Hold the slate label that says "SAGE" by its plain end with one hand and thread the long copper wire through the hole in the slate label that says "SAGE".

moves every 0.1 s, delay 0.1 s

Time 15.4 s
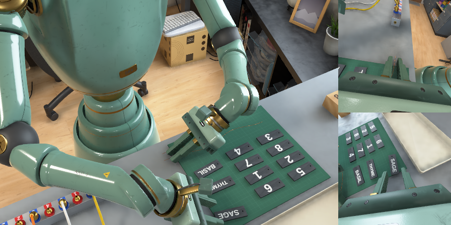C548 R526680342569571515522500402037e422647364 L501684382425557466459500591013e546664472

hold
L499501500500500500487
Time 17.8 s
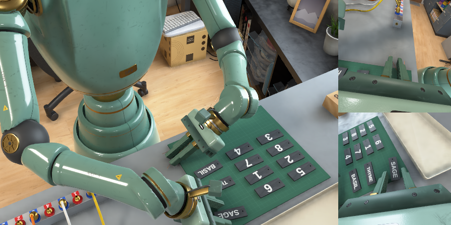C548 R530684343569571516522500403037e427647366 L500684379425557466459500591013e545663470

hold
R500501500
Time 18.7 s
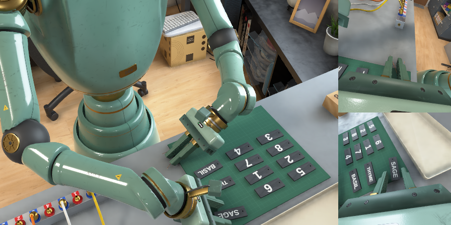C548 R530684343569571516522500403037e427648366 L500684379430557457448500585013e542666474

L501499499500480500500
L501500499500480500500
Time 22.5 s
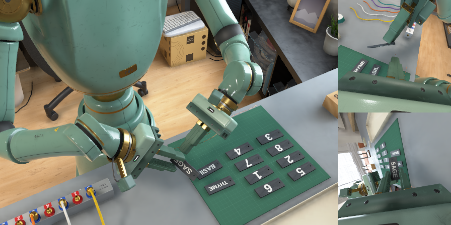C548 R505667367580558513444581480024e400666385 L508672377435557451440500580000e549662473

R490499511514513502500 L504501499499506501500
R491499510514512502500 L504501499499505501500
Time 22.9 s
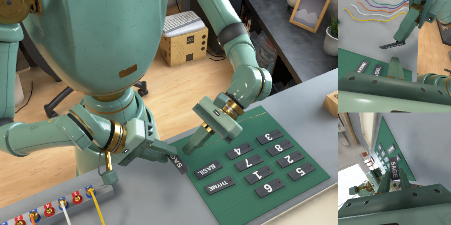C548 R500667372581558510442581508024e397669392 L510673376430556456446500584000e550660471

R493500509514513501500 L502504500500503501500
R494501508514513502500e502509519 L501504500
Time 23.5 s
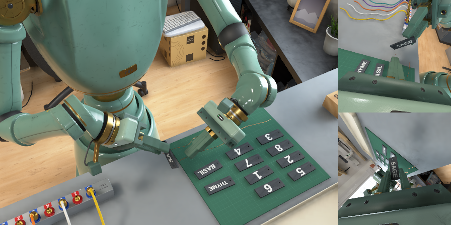C548 R498668376582557505448571548024e398674402 L511675376428554457449500586000e550660471

R501503503513511502500e498500501 L500503500
R502503502511510501500e499501501 L500503501499500501500
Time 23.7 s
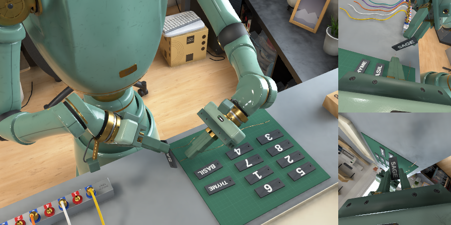C548 R498668376582558503453563562024e398674403 L511676376427553457449500586000e550660471

R502502502509508501500
R502502501507506500500 L500501500
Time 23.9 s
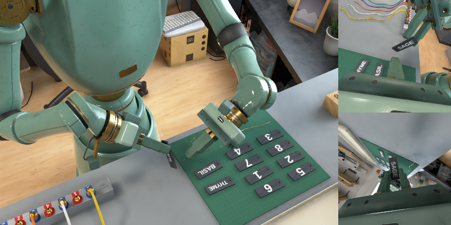C548 R498669377581558502455560567024e398674403 L511677376427552457449500586000e549661472

R501501500504504500500
hold
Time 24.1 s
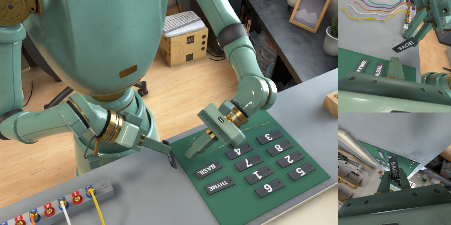C548 R499669377582558502458557570024e399675404 L511677376427552457449500586000e549661471

R500499501
hold
hold
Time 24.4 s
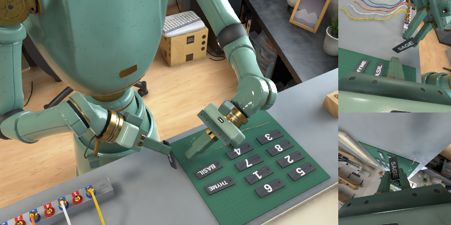C548 R499669377582558502458557570024e399675404 L511677376427552457449500586000e549661471

hold
L497500500
L494501500
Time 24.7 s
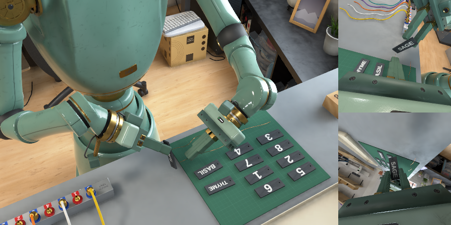C548 R499669377582558502458557570024e399675404 L510677376427552457449500586000e549661471

L493501499
L494500498
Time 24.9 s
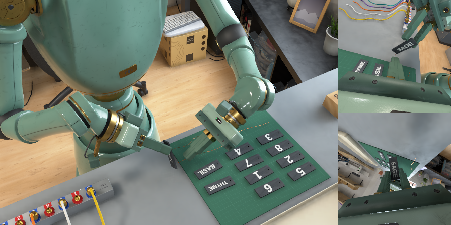C548 R499669377582558502458557570024e399675404 L509677376427552457449500586000e548661471

hold
hold
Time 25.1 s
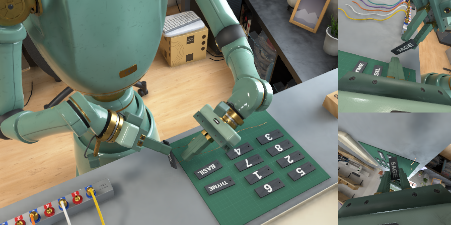C548 R499669377582558502458557570024e399675404 L508677375427552457449500586000e548661471

hold
L499500500
L498500499
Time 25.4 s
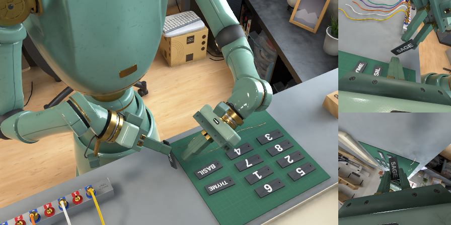C548 R499669377582558502458557570024e399675404 L508677375427552457449500586000e548661471

L497499498
L497499498
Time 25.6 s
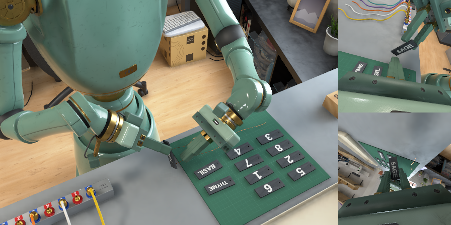C548 R499669377582558502458557570024e399675404 L508677375427552457449500586000e548661470

L496499498
L495499498
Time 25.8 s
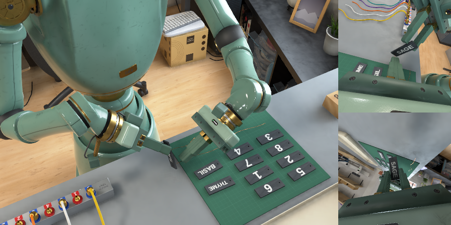C548 R499669377582558502458557570024e399675404 L507677374427552457449500586000e547661470

L495499497
L495500497
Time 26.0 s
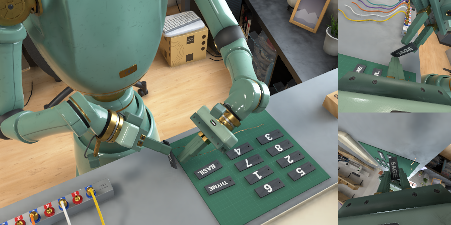C548 R499669377582558502458557570024e399675404 L506677374427552457449500586000e547661469

L495500497
L496499498
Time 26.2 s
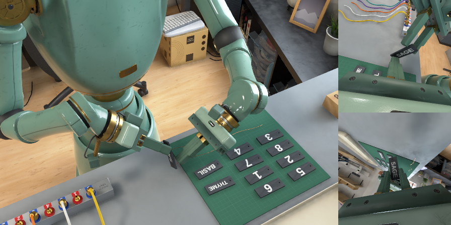C548 R499669377582558502458557570024e399675404 L504677373427552457449500586000e546661469

hold
L499499500
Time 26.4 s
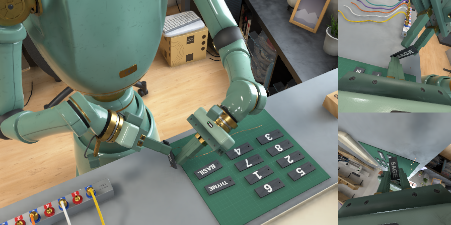C548 R499669377582558502458557570024e399675404 L504677373427553457449500586000e546661468

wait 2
L500500500500500500528
hold
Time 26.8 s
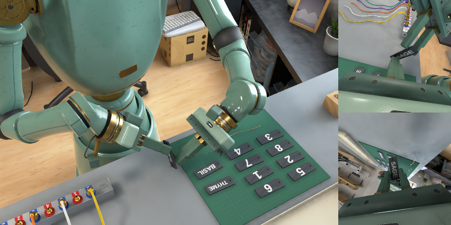C548 R499669377582558502458557570024e399675404 L504677373427553457449500586003e546661468

hold
hold
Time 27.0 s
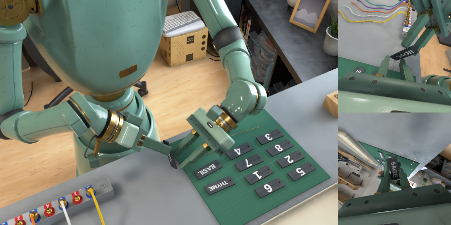C548 R499669377582558502458557570024e399675404 L504677373427552457449500586028e546661468

L505501504
L515504511e504502511
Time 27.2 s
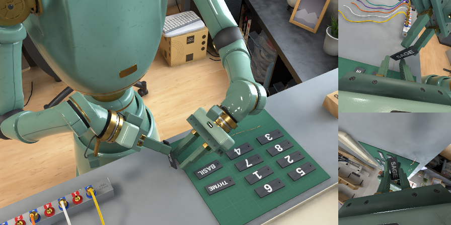C548 R499669377582558502458557570024e399675404 L505677373427553457449500586028e546661469

L524507516
L526508517
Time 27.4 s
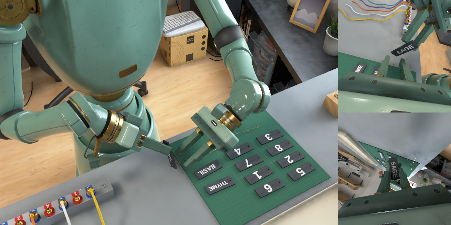C548 R499669377582558502458557570024e399674404 L511679377427552456449500586028e548662472

L520506513
L509503506
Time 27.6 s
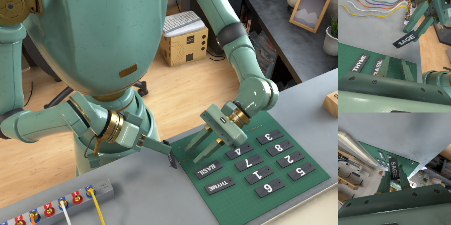C548 R499669377582558502458557570024e399674404 L515680379427552457449500586028e550662475

hold
hold
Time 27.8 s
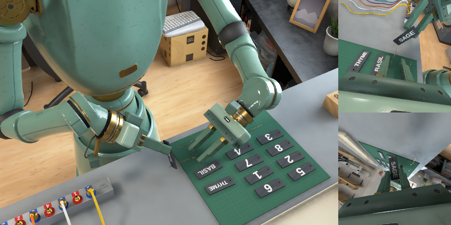C548 R499669377582558502458557570024e399674404 L515680379427552457449500586028e551661475

hold
L500500501500500500472
hold
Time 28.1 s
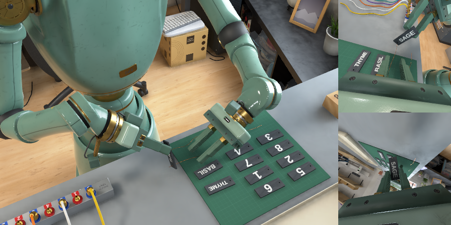C548 R499669377582558502458557570024e399674404 L515680379427552457449500586028e551661475

hold
L500499500
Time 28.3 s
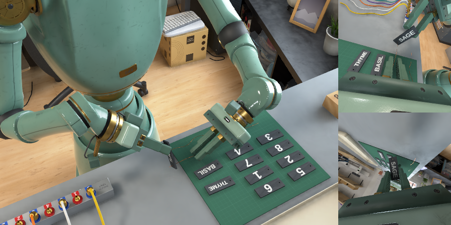C548 R499669377582558502458557570024e399674404 L515680379427552457449500586000e551662475

hold
hold
hold
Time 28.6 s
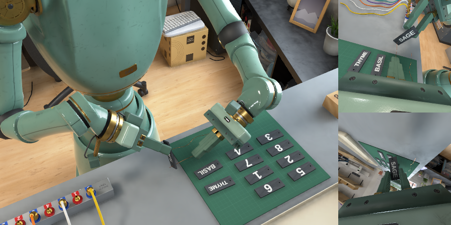C548 R499669377582558502458557570024e399674404 L515680379427552457449500586000e551661475

L497499499
L493499497
L490498494
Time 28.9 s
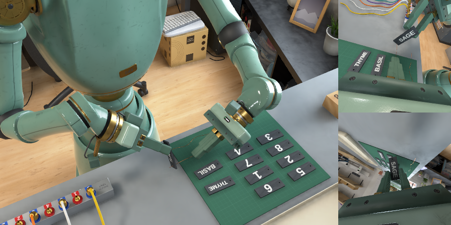C548 R499669377582558502458557570024e399674404 L514680379427552457449500586000e550662475

L489498492
L489498492
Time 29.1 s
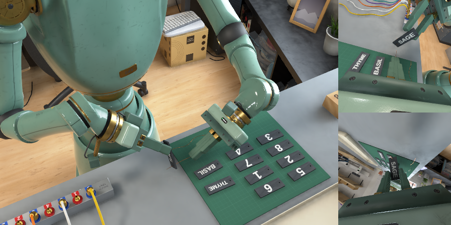C548 R499669377582558502458557570024e399674404 L512680377427552457449500586000e549662473

L488497492
L488497492
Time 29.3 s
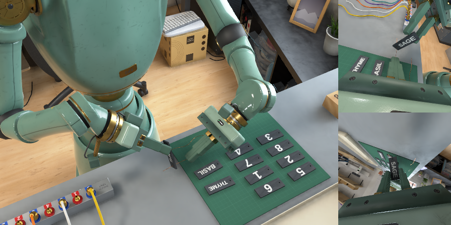C548 R499669377582558502458557570024e399674404 L510680376427552457449500586000e548661471

L488498493
L490498495
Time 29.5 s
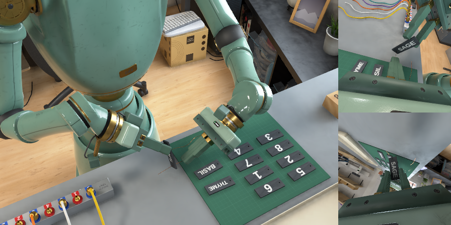C548 R499669377582558502458557570024e399674404 L507679374427552457449500586000e547661470

L493498497
L497499498
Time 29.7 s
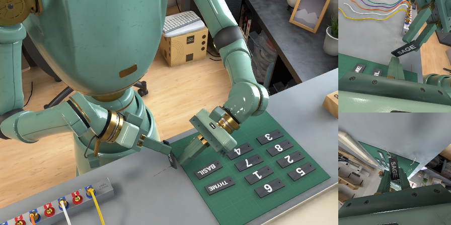C548 R499669377582558502458557570024e399674404 L505679373427552457449500586000e546661469

hold
hold
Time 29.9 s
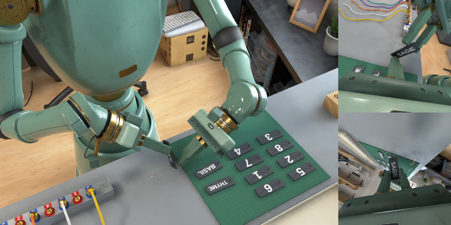C548 R499669377582558502458557570024e399674404 L505679373427552457449500586000e546661469

hold
L500499501500500500530
